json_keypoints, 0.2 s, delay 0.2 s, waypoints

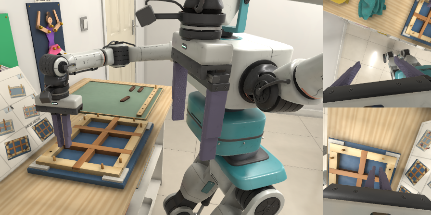R 565 -68 83, 1 0 -100, 92 -39 1, 14. L 300 322 313, 0 0 -100, 0 -100 0, 128. Base. Camera 467 687 537, -26 -87 -41, -96 28 3
{"right": {"points": [563.9, -68.2, 202.7, 549.3, -61.4, 82.6, 580.2, -74.6, 82.8]}, "left": {"points": [300.0, 322.4, 433.3, 300.3, 248.2, 313.4, 300.1, 396.2, 313.2]}, "base": [0.0, 0.0, 0.000]}

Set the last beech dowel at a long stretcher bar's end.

{"right": {"points": [501.8, -150.5, 204.5, 483.9, -142.5, 84.5, 519.4, -157.8, 84.4]}, "left": {"points": [300.3, 322.4, 432.9, 300.6, 248.3, 313.0, 300.3, 396.3, 312.9]}, "base": [-0.1, 0.0, 0.000]}
